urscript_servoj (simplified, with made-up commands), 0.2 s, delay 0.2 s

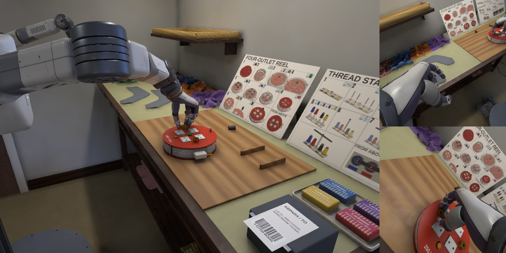R joints 113 53 -124 106 71 -44 50, 592 -234 874, -1 0 -100, 97 24 -1, 26, tips 15 26 124, 23 67 125, 6 67 125, -10 40 66, -21 39 60. L joints 67 96 -47 116 114 -67 16, 422 359 1031, -10 -36 -93, -97 23 2, 27, tips 15 -14 124, 21 -77 125, 6 -34 76, -9 -32 67, -20 -34 61. Torso joints 588. Base. Camera 162 -966 1225, 49 78 -39, 85 -53 0
right: servoj([1.9786, 0.9183, -2.1641, 1.8512, 1.2428, -0.7731, 0.8693])
right: rq_move(185)
right: set_thumb([0.015, 0.026, 0.124])
right: set_index([0.023, 0.067, 0.125])
right: set_middle([0.006, 0.067, 0.125])
right: set_ring([-0.010, 0.040, 0.066])
right: set_little([-0.021, 0.039, 0.060])
left: servoj([1.1664, 1.6836, -0.8171, 2.0244, 1.9938, -1.1766, 0.2767])
left: rq_move(183)
left: set_thumb([0.015, -0.014, 0.124])
left: set_index([0.021, -0.077, 0.125])
left: set_middle([0.006, -0.034, 0.076])
left: set_ring([-0.009, -0.032, 0.067])
left: set_little([-0.020, -0.034, 0.061])
set_torso([0.588])
set_base([0.000, 0.000, 0.0000])

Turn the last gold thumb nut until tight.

right: servoj([1.8093, 0.9748, -1.9564, 1.6653, 1.8321, -0.7426, -0.2364])
right: rq_move(187)
right: set_ring([-0.010, 0.040, 0.065])
right: set_little([-0.021, 0.039, 0.059])
left: servoj([1.1666, 1.6821, -0.8161, 2.0235, 1.9928, -1.1788, 0.2776])
left: rq_move(184)
left: set_middle([0.006, -0.034, 0.077])
left: set_little([-0.019, -0.034, 0.062])
